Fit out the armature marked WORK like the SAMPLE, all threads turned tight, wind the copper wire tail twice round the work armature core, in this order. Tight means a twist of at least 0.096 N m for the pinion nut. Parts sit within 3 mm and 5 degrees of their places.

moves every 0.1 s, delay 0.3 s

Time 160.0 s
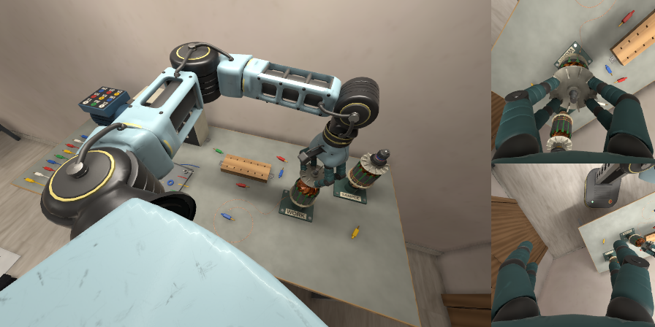C554 R609513208500600500426500567112t519434631i519566631m481566631r481434631e565495157 L548603318500600500453500588039t519528631i519473630m481472630r481529631e475547341 E542554

L499506500
L499506500
L499506500
L499506500
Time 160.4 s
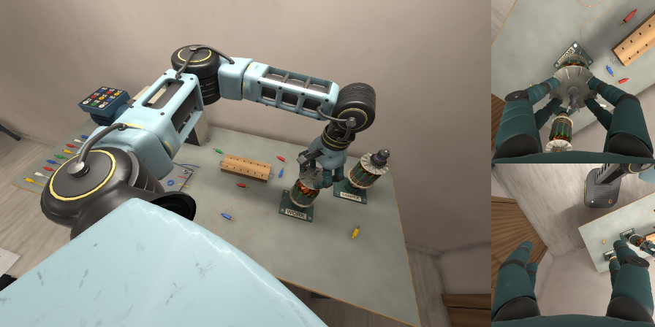C554 R609513208500600500426500567112t519434631i519566631m481566631r481434631e565495157 L548606318500600500453500588039t519528631i519473630m481472630r481529631e475549341 E542554

L499507499
L499507499
L499507499
L499506500
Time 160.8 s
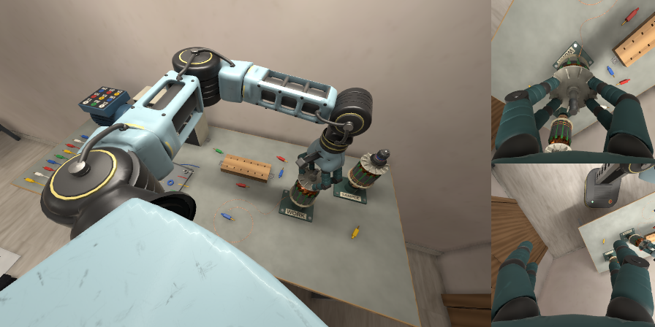C554 R609513208500600500426500567112t519434631i519566631m481566631r481434631e565495157 L548608318500600500453500588039t519528631i519473630m481472630r481529631e475550341 E542554

L499506500
L499506500
L499505500
hold
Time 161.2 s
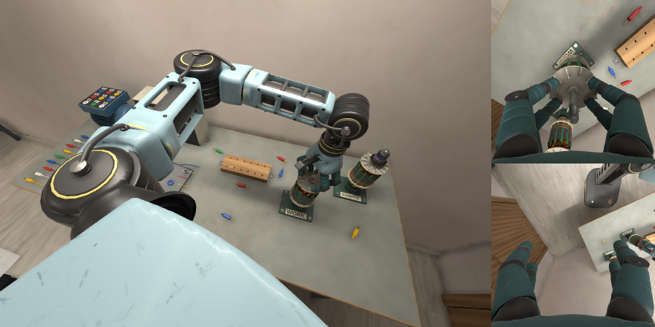C554 R609513208500600500426500567112t519434631i519566631m481566631r481434631e565495157 L548611318500600500453500588039t519528631i519473630m481472630r481529631e475551341 E542554

hold
hold
Lt500494499i499509499m499510498r499488498
Lt500498499i500503499m500504499r500496499
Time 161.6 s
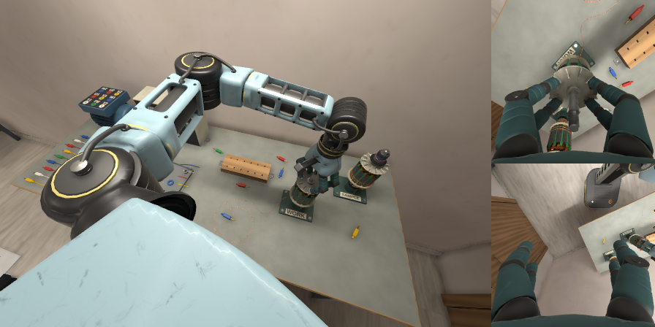C554 R609513208500600500426500567112t519434631i519566631m481566631r481434631e565495157 L548612318500600500453500588039t519528631i519473630m481472630r481529631e475551341 E542554

Lt500501500i500499500m500499500r500501500
Lt500503500i500497500m500497500r500503500
hold
Lt500502500
Lr500501500
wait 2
L499499499
L499498499
L499494499
